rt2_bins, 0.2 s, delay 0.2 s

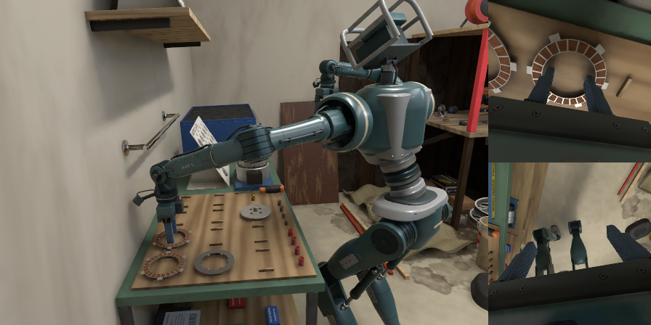R 388 -154 287, 0 0 -100, 0 -100 0, 110. L 313 691 29, -1 0 -100, 82 -58 -1, 47. Base. Camera -531 1033 536, 76 -58 -30, -62 -79 -5

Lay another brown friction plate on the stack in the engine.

0 128 128 128 128 128 128 0 128 128 128 128 128 128 145 128 128 128
